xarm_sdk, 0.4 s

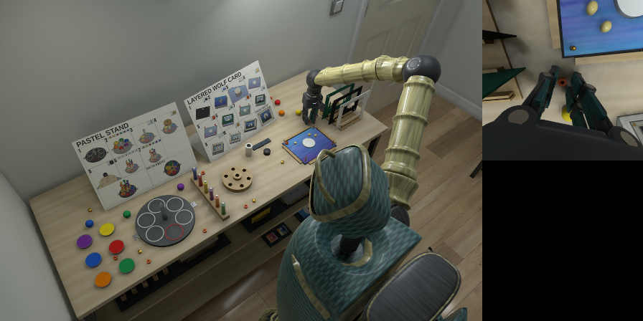R 707 -595 21, -1 0 -100, 42 91 0, 25. Base. Camera -134 490 1257, 51 -41 -76, -62 -79 0
arm.set_servo_cartesian([707.4, -595.1, 21.0, -180.0, -0.5, 155.0])
arm.set_gripper_position(186)
base.move(0.0, 0.0, 0.0)

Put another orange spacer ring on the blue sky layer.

arm.set_servo_cartesian([707.3, -595.6, 19.6, -180.0, -0.4, 155.0])
base.move(-0.1, 0.0, 0.0)
